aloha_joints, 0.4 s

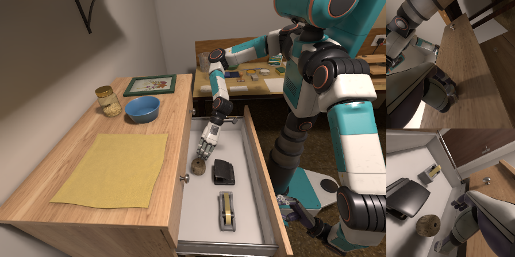R joints 79 20 -107 110 27 -46 25, 445 120 162, 41 -3 -91, 12 99 2, 93, tips 15 -7 122, 21 101 120, 4 103 123, -12 103 119, -28 100 99. L joints 11 61 -109 73 59 107 -86, 178 350 65, 100 -1 -5, -1 91 -42, 16, tips 16 -33 121, 23 -64 123, 3 -63 122, -12 -58 120, -28 -60 108. Torso joints 313. Camera 420 696 796, 10 -75 -65, -99 -6 -8
[0.184, 1.059, -1.895, 1.266, 1.027, 1.874, -1.496, 0.17, 0.016, -0.033, 0.121, 0.023, -0.064, 0.123, 0.003, -0.063, 0.122, -0.012, -0.058, 0.120, -0.028, -0.060, 0.108, 1.382, 0.342, -1.870, 1.915, 0.466, -0.802, 0.441, 1.00, 0.015, -0.007, 0.122, 0.021, 0.101, 0.120, 0.004, 0.103, 0.123, -0.012, 0.103, 0.119, -0.028, 0.100, 0.099, 0.313]

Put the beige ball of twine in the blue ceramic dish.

[0.178, 1.066, -1.899, 1.275, 1.026, 1.880, -1.499, 0.01, 0.021, -0.070, 0.099, 0.020, -0.038, 0.113, 0.004, -0.051, 0.117, -0.012, -0.058, 0.120, -0.028, -0.060, 0.108, 1.325, 0.282, -1.949, 1.707, 0.426, -0.604, 0.342, 1.00, 0.015, -0.008, 0.122, 0.021, 0.101, 0.120, 0.004, 0.103, 0.122, -0.013, 0.103, 0.119, -0.028, 0.100, 0.099, 0.312]
